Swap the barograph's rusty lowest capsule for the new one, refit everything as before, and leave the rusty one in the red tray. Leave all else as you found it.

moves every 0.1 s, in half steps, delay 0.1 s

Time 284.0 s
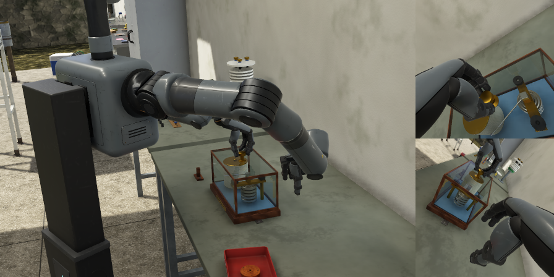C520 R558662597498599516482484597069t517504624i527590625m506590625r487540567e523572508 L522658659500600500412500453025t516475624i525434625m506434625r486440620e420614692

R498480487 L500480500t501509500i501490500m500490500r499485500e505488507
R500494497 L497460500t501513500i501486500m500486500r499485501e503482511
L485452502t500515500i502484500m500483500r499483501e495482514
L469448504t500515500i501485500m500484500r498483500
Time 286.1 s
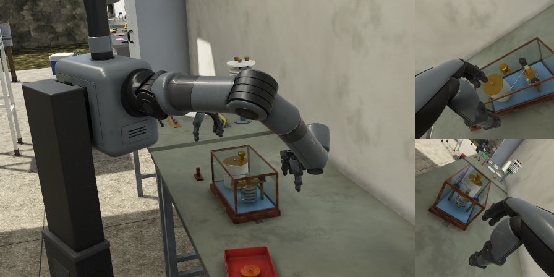C520 R557658594497599516482484597073t516502624i528591625m506591624r487540567e521567506 L493641661500600500412500453073t517498624i528409625m506409625r483409621e397608702

hold
hold
hold
hold
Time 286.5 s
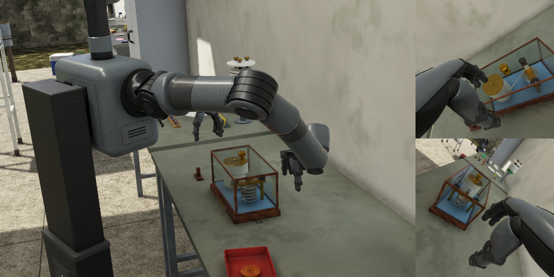C520 R557658594497599516482484597073t516502624i528591625m506591624r487540567e521567506 L493641661500600500412500453073t517498624i528409625m506409625r483409621e397608702

hold
hold
hold
hold
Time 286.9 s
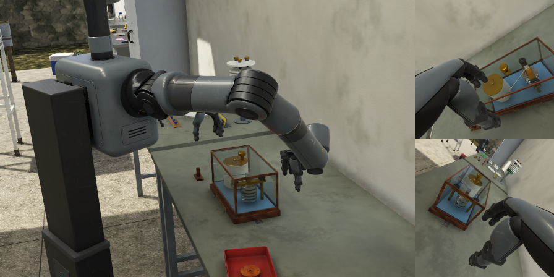C520 R557658594497599516482484597073t516502624i528591625m506591624r487540567e521567506 L493641661500600500412500453073t517498624i528409625m506409625r483409621e397608702

done
